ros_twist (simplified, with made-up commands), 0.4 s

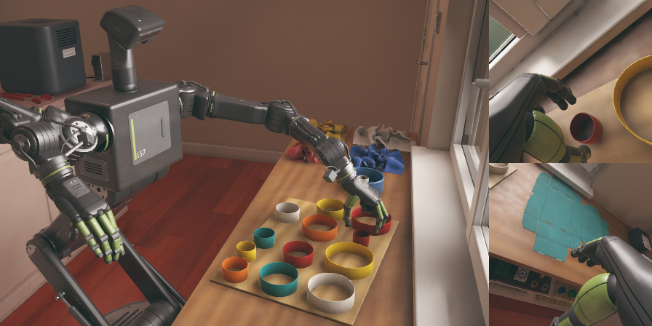R 301 -412 235, 0 0 -100, 100 0 0, 96, tips 15 -12 123, 21 106 124, 4 106 125, -13 107 122, -28 104 102. L 651 197 69, -1 -1 -100, -98 -19 1, 59, tips 15 -9 124, 24 -83 125, 7 -84 125, -10 -40 66, -21 -39 59. Base. Camera 949 -957 728, -46 80 -38, 87 50 -1

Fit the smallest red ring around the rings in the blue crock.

right_twist: {linear: {x: 0.000, y: 0.000, z: 0.000}, angular: {x: 0.00, y: 0.00, z: 0.00}}
right_gripper: {position: 0.096}
right_thumb: {thumb_x: 0.000, thumb_y: 0.000, thumb_z: 0.000}
right_index: {index_x: 0.000, index_y: 0.000, index_z: 0.000}
right_middle: {middle_x: 0.000, middle_y: 0.000, middle_z: 0.000}
right_ring: {ring_x: 0.000, ring_y: 0.000, ring_z: 0.000}
right_little: {little_x: 0.000, little_y: 0.000, little_z: 0.000}
left_twist: {linear: {x: 0.001, y: 0.001, z: -0.035}, angular: {x: 0.00, y: 0.00, z: 0.00}}
left_gripper: {position: 0.059}
left_thumb: {thumb_x: 0.000, thumb_y: 0.000, thumb_z: 0.000}
left_index: {index_x: 0.000, index_y: 0.000, index_z: 0.000}
left_middle: {middle_x: 0.000, middle_y: 0.000, middle_z: 0.000}
left_ring: {ring_x: 0.000, ring_y: 0.000, ring_z: 0.000}
left_little: {little_x: 0.000, little_y: 0.000, little_z: 0.000}
cmd_vel: {linear: {x: 0.000, y: 0.000}, angular: {z: 0.000}}
